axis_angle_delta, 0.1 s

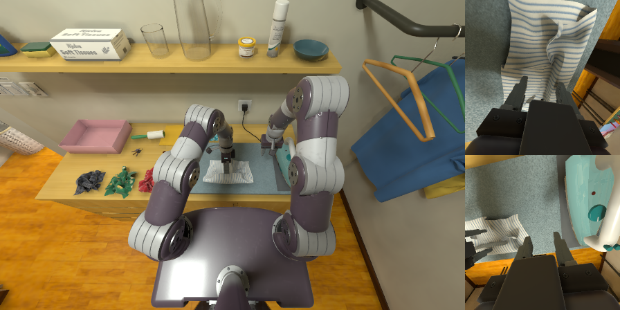R 451 -180 1061, 0 0 -100, 0 -100 0, 44. L 423 32 957, -32 0 -95, -95 -2 32, 59. Base. Head 0 57. Camera 14 -1 1725, 54 0 -84, 0 -100 0

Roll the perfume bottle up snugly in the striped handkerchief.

right position: 0.3 1.0 -0.2; rotation: -0.44 -0.86 0.27 0.1; gripper: 4.4
left position: 0.5 0.5 2.1; rotation: 0.15 -0.58 0.80 6.8; gripper: 4.4
base: 0.0 0.0 0.0
